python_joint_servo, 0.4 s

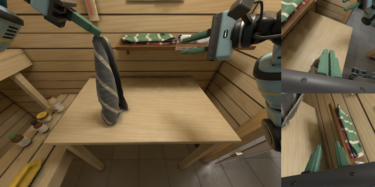R joints 95 36 -21 115 -110 81 -53, 567 -159 1167, 66 65 -39, 54 -5 84, 28. L joints 122 35 -43 83 108 -90 159, 559 136 1212, 17 -77 -62, -98 -21 0, 2. Torso joints 355. Base. Head 0 42. Camera 216 0 1263, 74 0 -67, 0 -100 0
right.servo_j([1.662, 0.622, -0.362, 2.010, -1.918, 1.420, -0.932])
right.gripper.move(0.028)
left.servo_j([2.130, 0.606, -0.745, 1.447, 1.889, -1.579, 2.775])
left.gripper.move(0.002)
torso.move(0.355)
base.move(0.000, 0.000, 0.000)
head.move(-0.002, 0.732)

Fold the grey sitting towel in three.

right.servo_j([1.426, 0.648, -0.268, 2.184, -1.924, 1.327, -0.731])
right.gripper.move(0.036)
left.servo_j([2.153, 0.596, -0.734, 1.433, 1.899, -1.584, 2.791])
left.gripper.move(0.005)
head.move(-0.004, 0.732)
